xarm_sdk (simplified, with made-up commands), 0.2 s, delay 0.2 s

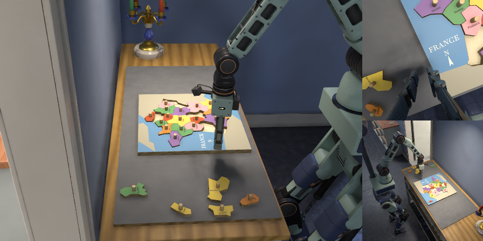R 461 8 885, 0 -1 -100, -17 -98 1, 25. Base. Camera 681 1034 1650, -8 -83 -55, -100 8 3
arm.set_servo_cartesian([461.1, 7.8, 885.4, 179.7, 0.0, -10.0])
arm.set_gripper_position(151)
base.move(0.0, 0.0, 0.0)

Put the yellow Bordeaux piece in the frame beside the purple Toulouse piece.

arm.set_servo_cartesian([474.9, 111.7, 885.7, 180.2, 0.2, -25.7])
